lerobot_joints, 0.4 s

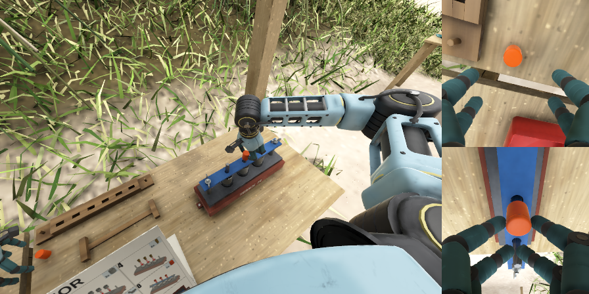R joints 89 60 -99 119 -107 91 -132, 430 -268 200, 9 -25 -96, 97 23 3, 25, tips 19 -17 131, 19 24 132, -19 9 127, -19 -9 128. L joints 88 82 -120 82 -86 58 -153, 392 538 71, 0 0 -100, -89 -46 0, 80, tips 18 48 132, 19 -48 131, -19 -48 131, -19 49 131. Torso joints 780. Base. Camera 125 -27 676, 59 -23 -77, -36 -93 0
{"right_j1.pos": 88.7, "right_j2.pos": 60.0, "right_j3.pos": -98.8, "right_j4.pos": 119.1, "right_j5.pos": -107.3, "right_j6.pos": 91.4, "right_j7.pos": -132.5, "right_grip.pos": 23, "right_thumb_x.pos": 18.9, "right_thumb_y.pos": -17.2, "right_thumb_z.pos": 130.5, "right_index_x.pos": 18.6, "right_index_y.pos": 24.2, "right_index_z.pos": 132.0, "right_middle_x.pos": -18.6, "right_middle_y.pos": 8.5, "right_middle_z.pos": 127.4, "right_ring_x.pos": -18.6, "right_ring_y.pos": -9.1, "right_ring_z.pos": 127.7, "left_j1.pos": 87.6, "left_j2.pos": 82.1, "left_j3.pos": -119.8, "left_j4.pos": 82.3, "left_j5.pos": -85.7, "left_j6.pos": 57.9, "left_j7.pos": -153.3, "left_grip.pos": 72, "left_thumb_x.pos": 18.3, "left_thumb_y.pos": 48.4, "left_thumb_z.pos": 131.5, "left_index_x.pos": 18.6, "left_index_y.pos": -48.0, "left_index_z.pos": 131.2, "left_middle_x.pos": -18.6, "left_middle_y.pos": -48.1, "left_middle_z.pos": 130.8, "left_ring_x.pos": -18.6, "left_ring_y.pos": 48.6, "left_ring_z.pos": 131.2, "t1.pos": 780.1, "forward.pos": 0.0, "left.pos": 0.0, "turn_left.pos": 0.0}

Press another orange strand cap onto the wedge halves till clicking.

{"right_j1.pos": 91.5, "right_j2.pos": 73.8, "right_j3.pos": -92.4, "right_j4.pos": 111.9, "right_j5.pos": -93.5, "right_j6.pos": 90.4, "right_j7.pos": -142.6, "right_grip.pos": 32, "right_thumb_x.pos": 18.9, "right_thumb_y.pos": -26.3, "right_thumb_z.pos": 130.5, "right_index_x.pos": 18.6, "right_index_y.pos": 27.0, "right_index_z.pos": 131.3, "right_middle_x.pos": -18.6, "right_middle_y.pos": 24.8, "right_middle_z.pos": 130.4, "right_ring_x.pos": -18.6, "right_ring_y.pos": -24.9, "right_ring_z.pos": 130.7, "left_j1.pos": 87.6, "left_j2.pos": 82.1, "left_j3.pos": -119.8, "left_j4.pos": 82.4, "left_j5.pos": -85.8, "left_j6.pos": 58.0, "left_j7.pos": -153.3, "left_grip.pos": 72, "left_thumb_x.pos": 18.4, "left_thumb_y.pos": 47.9, "left_thumb_z.pos": 131.3, "left_index_x.pos": 18.6, "left_index_y.pos": -48.3, "left_index_z.pos": 131.2, "left_middle_x.pos": -18.6, "left_middle_y.pos": -48.5, "left_middle_z.pos": 130.8, "left_ring_x.pos": -18.6, "left_ring_y.pos": 48.3, "left_ring_z.pos": 131.0, "t1.pos": 780.0, "forward.pos": 0.0, "left.pos": 0.1, "turn_left.pos": 0.0}
